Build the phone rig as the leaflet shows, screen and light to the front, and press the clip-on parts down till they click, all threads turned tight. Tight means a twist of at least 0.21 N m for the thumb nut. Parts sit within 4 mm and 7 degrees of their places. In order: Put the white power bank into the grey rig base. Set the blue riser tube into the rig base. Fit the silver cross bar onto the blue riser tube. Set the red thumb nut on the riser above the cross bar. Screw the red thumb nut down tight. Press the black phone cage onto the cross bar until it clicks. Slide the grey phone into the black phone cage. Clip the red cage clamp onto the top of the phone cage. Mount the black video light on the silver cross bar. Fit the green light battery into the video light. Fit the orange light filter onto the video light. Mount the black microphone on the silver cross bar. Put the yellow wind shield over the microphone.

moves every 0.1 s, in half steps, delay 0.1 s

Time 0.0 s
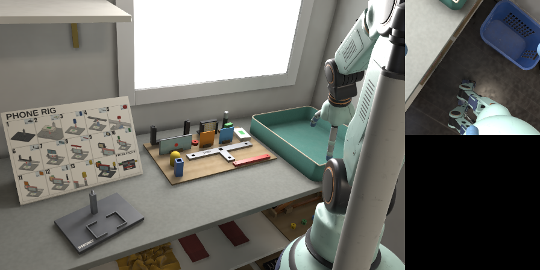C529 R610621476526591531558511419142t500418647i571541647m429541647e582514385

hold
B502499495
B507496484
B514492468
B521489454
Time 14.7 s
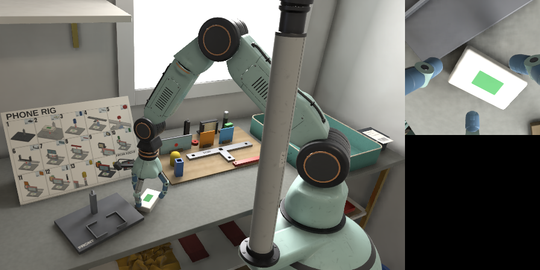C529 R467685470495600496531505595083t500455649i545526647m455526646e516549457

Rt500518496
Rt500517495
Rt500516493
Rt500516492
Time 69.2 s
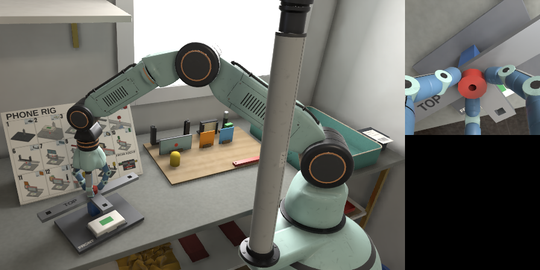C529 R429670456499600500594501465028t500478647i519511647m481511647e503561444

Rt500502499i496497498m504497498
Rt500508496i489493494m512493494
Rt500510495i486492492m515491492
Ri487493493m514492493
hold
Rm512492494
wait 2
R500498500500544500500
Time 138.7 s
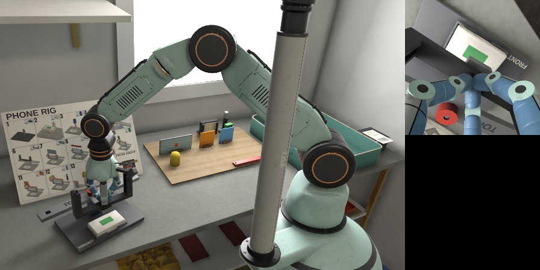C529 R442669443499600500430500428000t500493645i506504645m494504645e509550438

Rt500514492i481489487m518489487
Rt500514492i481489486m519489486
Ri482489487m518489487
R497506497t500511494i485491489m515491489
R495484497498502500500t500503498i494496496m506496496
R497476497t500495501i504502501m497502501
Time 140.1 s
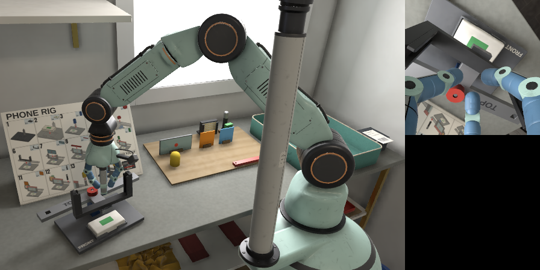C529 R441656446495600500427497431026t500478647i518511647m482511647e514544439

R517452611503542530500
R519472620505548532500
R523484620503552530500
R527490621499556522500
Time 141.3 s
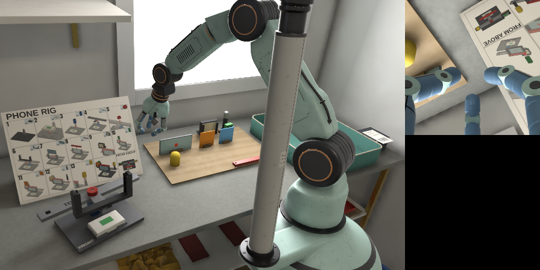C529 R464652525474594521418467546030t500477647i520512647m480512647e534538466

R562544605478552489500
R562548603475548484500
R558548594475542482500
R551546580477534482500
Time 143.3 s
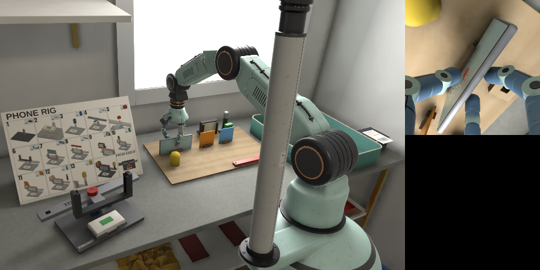C529 R486681558499600500453499588030t500477647i520512647m480512647e531574496

hold
Rt500505500i495497500m505497500
hold
Rt500505500m505497500
Rt500505500i495497500m505497500
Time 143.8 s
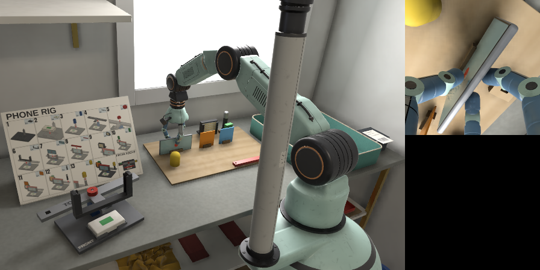C529 R486681558499600500453499588021t500482647i516509647m484509647e531574496

Rt500505500i495497500m505497500
Rt500505500i495497500m505497500
Ri495497500m506497500
Rt500500499i494496499m501499499
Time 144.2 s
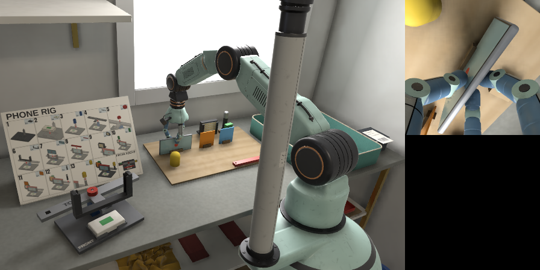C529 R486680558499600500453499588012t500485647i511507648m489507648e531574496

Rt500500499i494496499
Ri494495499
Rt500507497i493495495m508495496
Rt500517492i482488486m520488488
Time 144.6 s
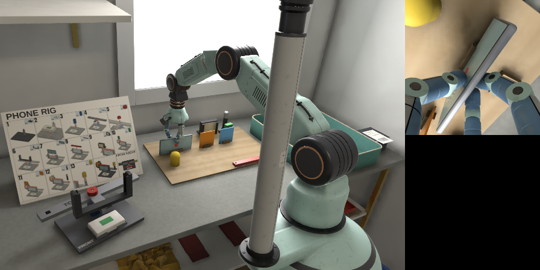C529 R486681558499600500453499588008t500484647i507505648m490506646e531574496

Rt500526485i473483475m530483477
Rt500528483i472482474m528483476
Rt500527483m528483476
R500498500m527483476
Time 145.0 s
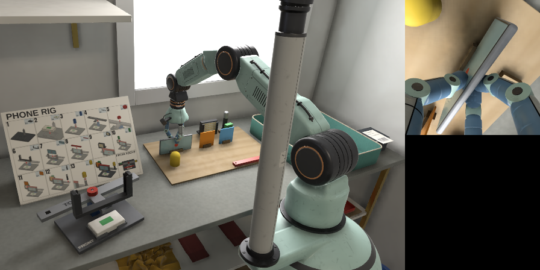C529 R486681558499600500453499588002t500486646i505505646m494505645e531574496

hold
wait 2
R500484500
R500468500
R500462498
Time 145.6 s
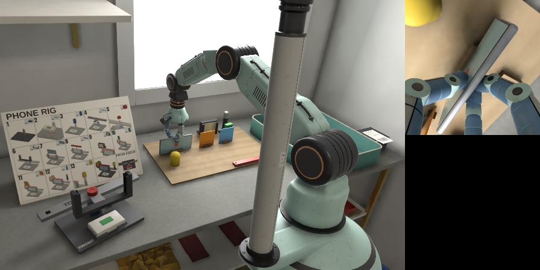C529 R486678558499600500453499588002t500486646i505505646m495505645e532572495

R500468498
R500480500
hold
hold
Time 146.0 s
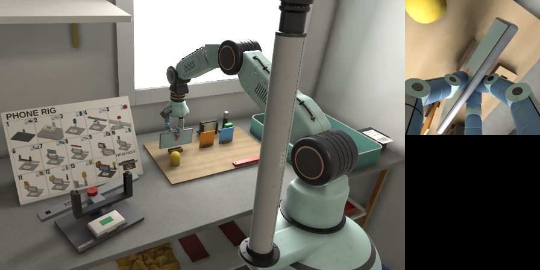C529 R486673558499600501453499588002t500487646i505505646m495505645e532569494

hold
R500466498
R499434494
R490420471
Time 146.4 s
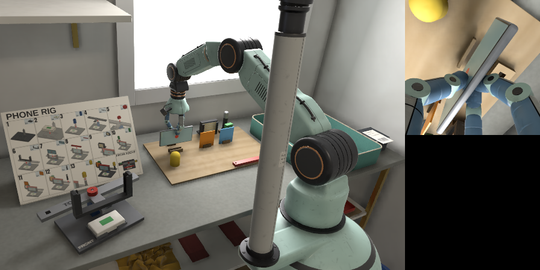C529 R486666557499600501453499588002t500487646i505505646m495505645e533565493

R480424446498498500500
R470438425
R467456412500496498500
R464468407500494498500
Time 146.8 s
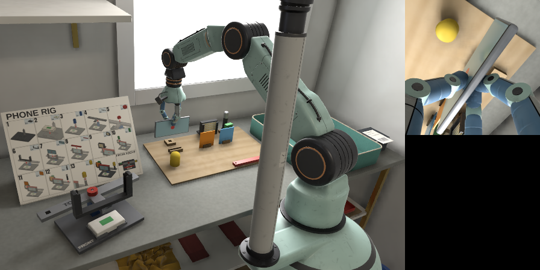C529 R480653542499600501451499587002t500487646i505505646m495505645e533552482

R463474405498496500500
R461478403498496500500
R463478403498494500500
R465478405498494500500
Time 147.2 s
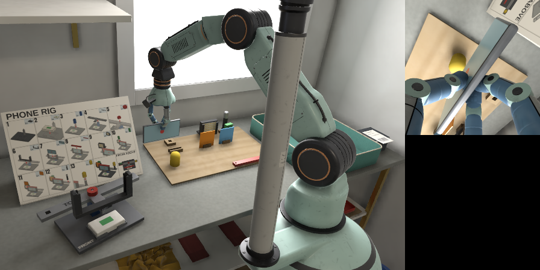C529 R471647521500600501448499585002t500487646i505505646m495505645e531543471

R463478405498494500500
R463478405498494500500
R463478403498494500500
R463478405498496500500
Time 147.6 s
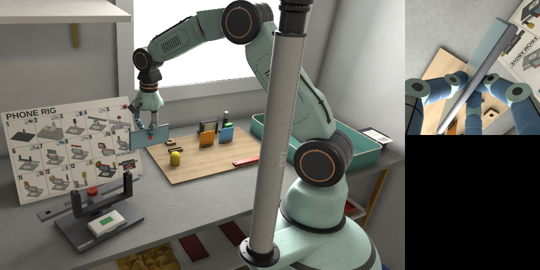C529 R463643500500600500444500583002t500487646i505505646m495505645e529538460

R463478405498496500500
R463478403498494500500
R463478405498494500500
R463478405498494500500
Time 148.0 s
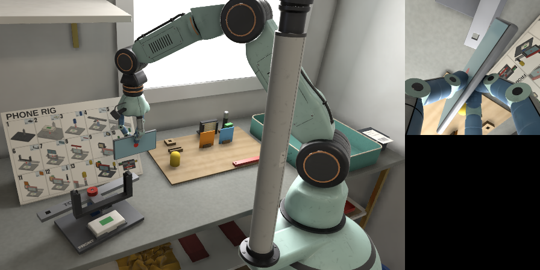C529 R454638479501600500441501581002t500487646i505505646m495505645e527536451

R463478405498494500500
R463478405498496500500
R463480405498496500500
R464484407500496502500
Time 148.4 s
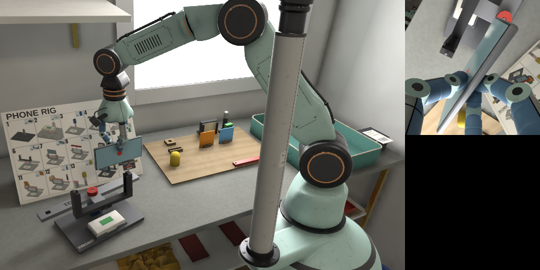C529 R445633458501600499438501578002t500487646i505505646m495505645e524536442

R468490417500496502500
R478506444
R487520468498498500500
R493514488
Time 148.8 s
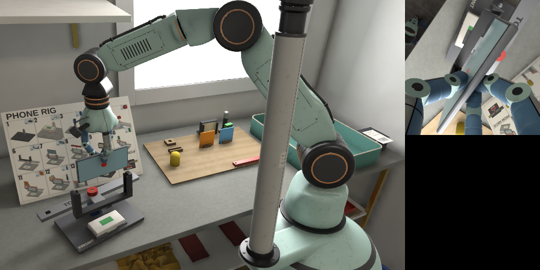C529 R440635444501600499436501577002t500487646i505505646m495505645e520538437

R499504498
hold
hold
R500506500
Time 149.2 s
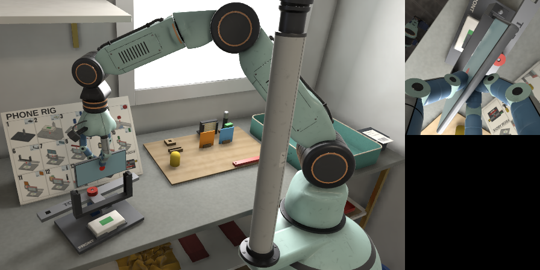C529 R440635444501600499436501577002t500487646i505505646m495505645e520538437

R500516500
R500518500
R500516500
R500516500
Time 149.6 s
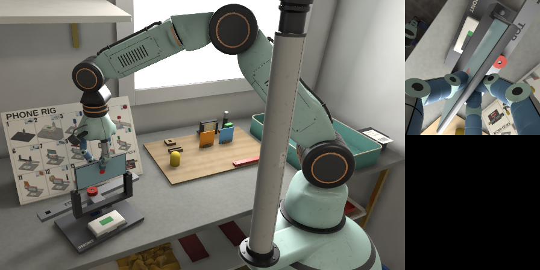C529 R440639444501600499436502577002t500487646i505505646m495505645e519539437

R500516500
R500516500
R500514500
hold
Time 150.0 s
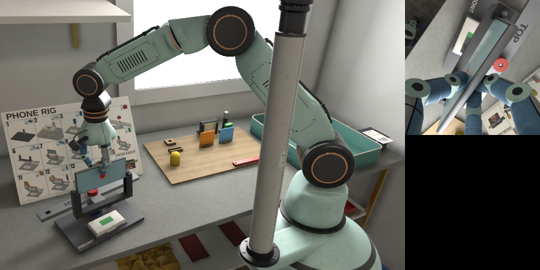C529 R440643444501600499436502577002t500487646i505505646m495505645e517540437

hold
hold
R500516500
R500534500
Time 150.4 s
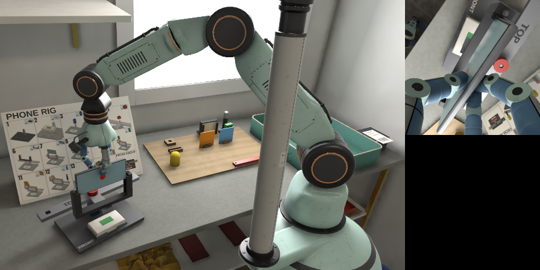C529 R440644444501600499436501577002t500487646i505505646m495505645e517541437

R498542500
R498542500
R500538500
R500532500
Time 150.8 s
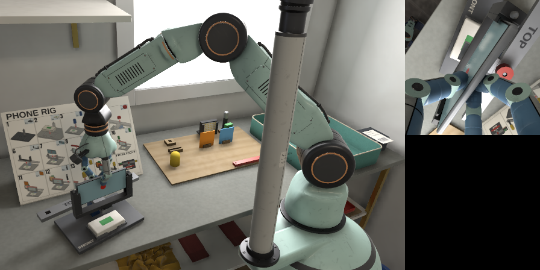C529 R440653444501600499436502577002t500487646i505505646m495505645e514544438

R500524500
R498514500
R498506500
hold
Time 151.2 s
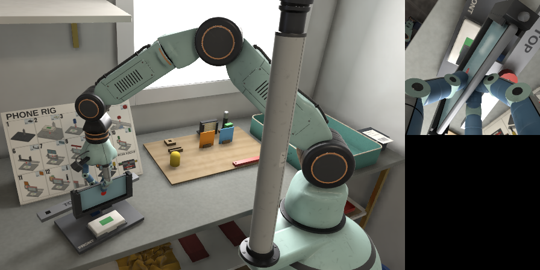C529 R440657444501600499436502577002t500487646i505505646m495505645e512546438

hold
R500502500t500514493i485490489m515490490
Rt500500501i499500500m501500500
Rt500498500i502501500m498501500
Rt500496500i503502500m497502500
Rt500491499i511505500m491504500
Rt500490499i511505500m490504501
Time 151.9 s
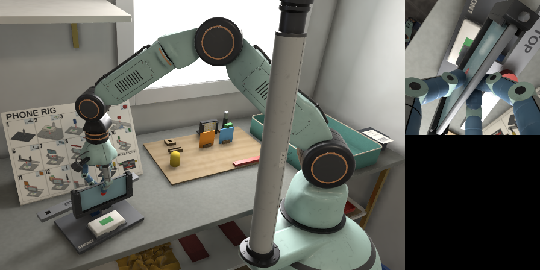C529 R440657444501600498436502577012t500482647i509507646m491507645e512546438

Rt500495499i510504500m491504501
Rt500501500m494502501
hold
hold
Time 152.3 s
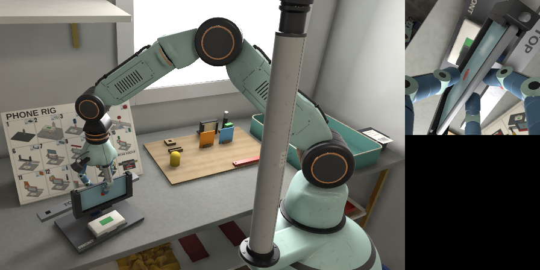C529 R440657444501600499436501577027t500477646i518511646m482511646e512546438

R503468505t500490500i510505500m490506500
R511436513501500502500
R531430536504502511500t500491500m492505500
R552444557504504517500
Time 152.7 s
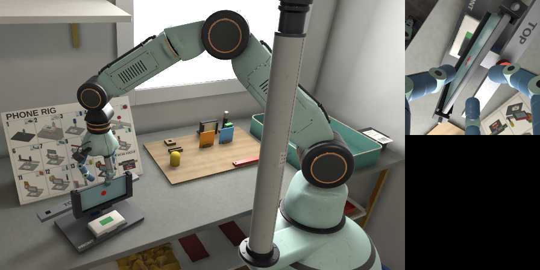C529 R443647448497600500436498577046t500468646i527515646m473516646e519539439

R563462572506504520500
R568482579508504520500
R569494582508504518500
R570498580508504516500
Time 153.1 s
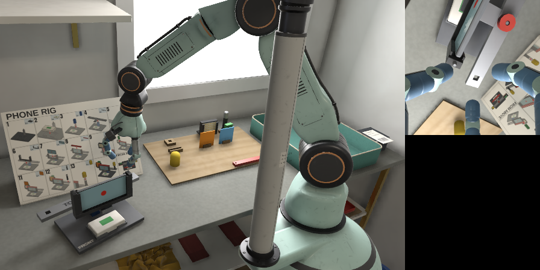C529 R455642462483598504440486579048t500468647i528516646m472516646e533529443

R572500578511504513500
R574502579512506511500
R572504577511506507500
R572506577508504500500
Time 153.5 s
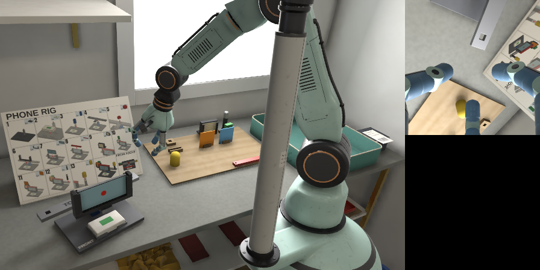C529 R473641482473595514445473579048t500468647i528516646m472516646e549522446

R575508575507504496500
R575510575505506495500
R575512573505506495500
R576516571506506493500
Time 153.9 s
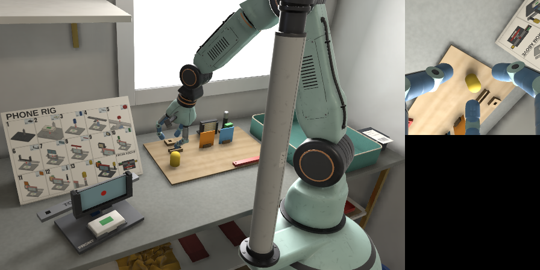C529 R490644498476595518447471580048t500468647i528516646m472516646e555521450

R579518568506506493500
R579522566505504495500
R582524564505504495500
R582526564506506493500
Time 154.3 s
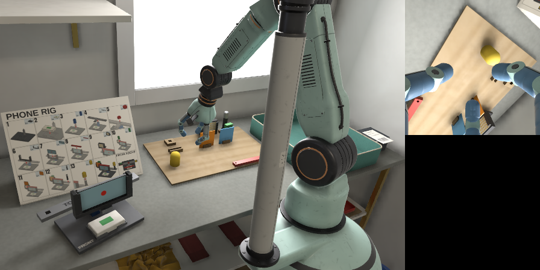C529 R508648513480595522449470581048t500468647i528516646m472516646e558522455

R580528562504506493500
R582530560504506493500
R583532558500504492500
R583534556494504488500
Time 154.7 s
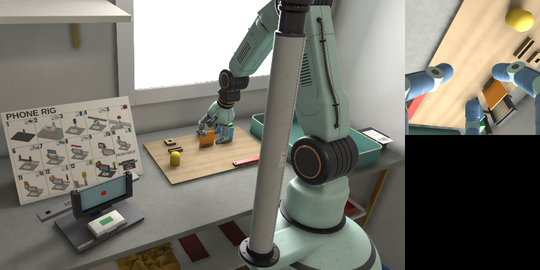C529 R525654525485596525450471582048t500468647i528516646m472516646e560524461

R583536556491506488500
R584536555489504487500
R584538555486504489500
R584542553484506490500
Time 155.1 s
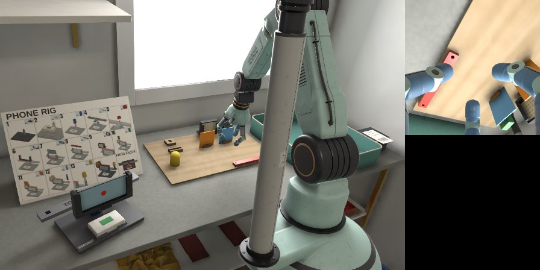C529 R544662536493598517451482585048t500468647i528516646m472516646e563529473

R583548550483504492500
R577554549485504494500
R564564542487504495500
R552570531489502495500
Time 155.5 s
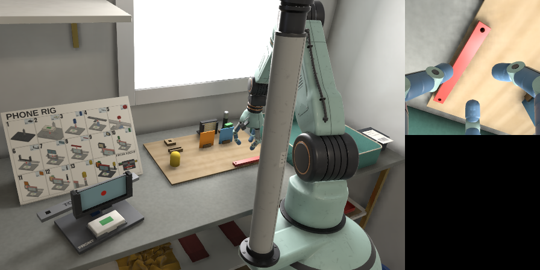C529 R562673546498600505453495588048t500468647i528516646m472516646e568539488

R531562517
R510548509
R501526502500502500500
hold
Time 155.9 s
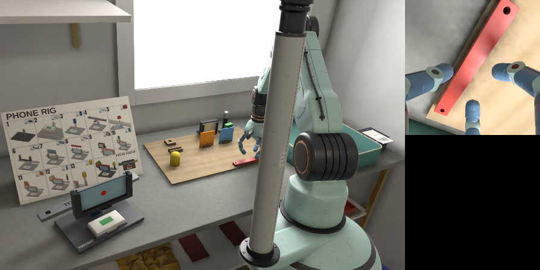C529 R567686550500600500454500589048t500468647i528516646m472516646e571551499

hold
R502516500
R502532500500500498500
R502532500
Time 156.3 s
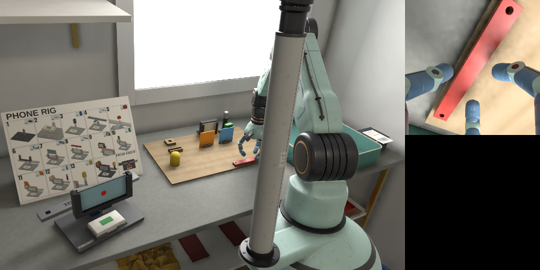C529 R568689550500600500454500589048t500468647i528516646m472516646e571553500

R500522500
hold
R500502500
hold
Ri500500501
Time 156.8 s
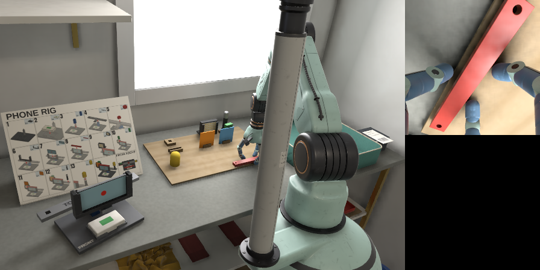C529 R568692550500600501454500589048t500468647i528516646m472516646e571555502

Rt500506500i496498501m504497501
Rt500512500i491495500m509494500
Rt500512500i490494500m510494500
Rt500511500i489494500m511494500
Rt500500499i499499500m505497500
